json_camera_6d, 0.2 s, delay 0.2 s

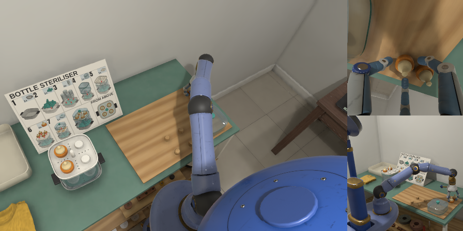R 114 -115 1393, -14 54 83, -52 -75 41, 62, tips 0 -39 146, 34 20 147, -34 19 146. Base. Camera 1111, 14 -55 -82
{"arm": {"position": [0.114, -0.115, 1.393], "rotation": [-0.845, 0.368, -0.388, -0.516, -0.755, 0.406], "gripper": 0.062, "thumb": [0.000, -0.039, 0.146], "index": [0.034, 0.020, 0.147], "middle": [-0.034, 0.019, 0.146]}, "base": [0.000, 0.000, 0.000]}

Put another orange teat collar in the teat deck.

{"arm": {"position": [0.112, -0.107, 1.406], "rotation": [-0.845, 0.369, -0.387, -0.516, -0.755, 0.405], "gripper": 0.062, "thumb": [0.000, -0.039, 0.146], "index": [0.034, 0.020, 0.146], "middle": [-0.034, 0.019, 0.146]}, "base": [0.000, 0.000, 0.000]}
